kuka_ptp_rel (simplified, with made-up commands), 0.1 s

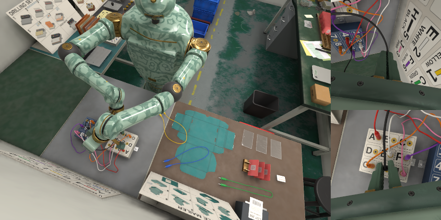R joints 108 16 -103 94 -132 72 -139, 589 10 112, 47 21 -86, 42 -91 1, 11. L joints 102 -3 -66 34 -121 84 88, 715 -37 219, 32 -48 -81, 90 -10 42, 2. Torso joints 258. Base. Camera 761 273 875, -44 -11 -89, -36 93 6

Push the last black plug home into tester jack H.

R: PTP_REL {A1 -0.35, A2 -0.05, A3 -0.26, A4 0.39, A5 -0.62, A6 -0.14, A7 0.73}
R: GRIP(0.0)
L: GRIP(0.0)
